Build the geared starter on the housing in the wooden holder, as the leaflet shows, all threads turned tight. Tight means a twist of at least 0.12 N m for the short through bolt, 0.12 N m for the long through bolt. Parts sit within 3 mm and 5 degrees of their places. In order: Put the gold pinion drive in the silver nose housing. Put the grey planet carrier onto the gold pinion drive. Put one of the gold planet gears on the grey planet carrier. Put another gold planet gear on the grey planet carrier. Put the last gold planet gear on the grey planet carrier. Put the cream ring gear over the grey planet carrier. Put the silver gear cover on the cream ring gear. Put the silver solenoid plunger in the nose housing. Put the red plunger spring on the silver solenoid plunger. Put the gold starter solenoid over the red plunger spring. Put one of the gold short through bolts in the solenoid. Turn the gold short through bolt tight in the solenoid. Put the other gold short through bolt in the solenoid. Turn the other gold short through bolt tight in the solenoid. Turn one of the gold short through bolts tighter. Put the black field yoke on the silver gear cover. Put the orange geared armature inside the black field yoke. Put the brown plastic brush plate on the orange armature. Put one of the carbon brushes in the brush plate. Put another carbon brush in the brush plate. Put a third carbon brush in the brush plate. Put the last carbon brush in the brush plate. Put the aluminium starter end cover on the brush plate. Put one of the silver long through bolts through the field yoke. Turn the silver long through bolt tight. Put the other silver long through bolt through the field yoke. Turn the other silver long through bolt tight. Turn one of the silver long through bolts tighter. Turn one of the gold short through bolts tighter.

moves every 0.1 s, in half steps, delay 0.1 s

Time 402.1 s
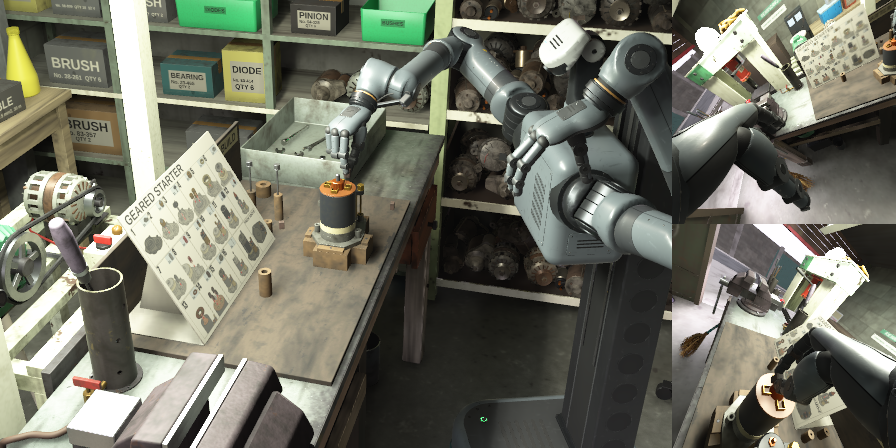C530 R507711668492596472436474428000t516536623i524555625m506545564r487542557e581677770 L584656545500600500600500508096t517513622i529394623m506393625r482393621e649685531

hold
hold
hold
hold
R502506500500502496500
R502512500497504492500e500494498
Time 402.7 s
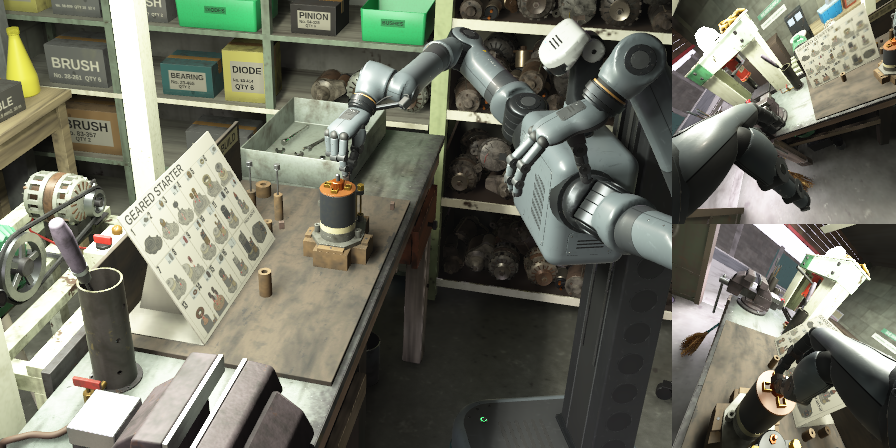C530 R507712668492596473435474428000t516536623i524555625m506545564r487542557e581677770 L584656545500600500600500508096t517513622i529394623m506393625r482393621e649685531

R500514500
R498510500
R500510500
R500508500t504509498r500501500
hold
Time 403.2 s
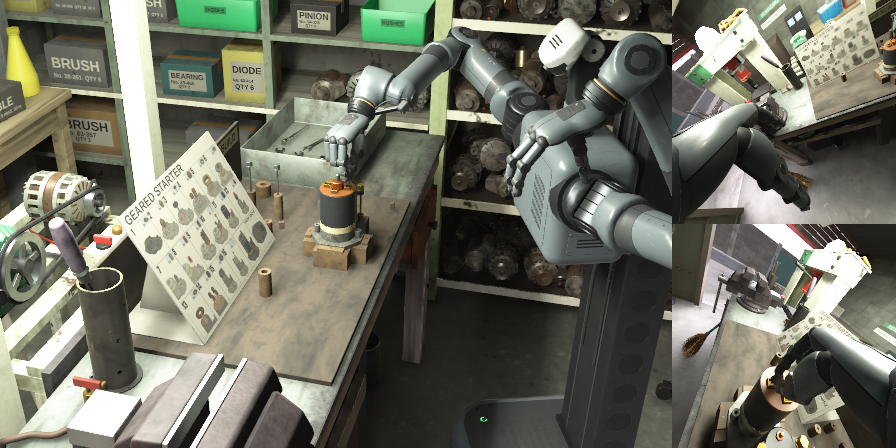C530 R507716668495596472433476430000t516536623i524555625m506545564r487542557e581677770 L584656545500600500600500508096t517513622i529394623m506393625r482393621e649685531

R500502500
R500502500
R500502502
hold
hold
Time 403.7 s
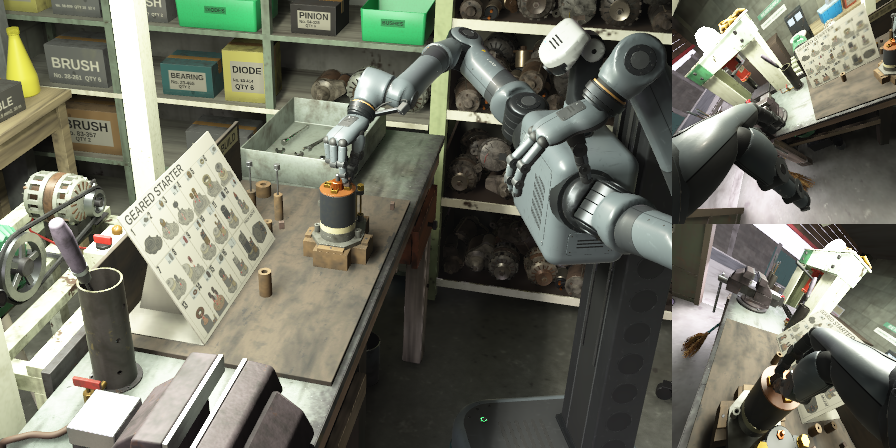C530 R507716668495596472433475430000t517535623i524556625m506545564r486543557e581677770 L584656545500600500600500508096t517513622i529394623m506393625r482393621e649685531

R502500502
hold
R500502500
R500504500502500500500
R500502498510500497500
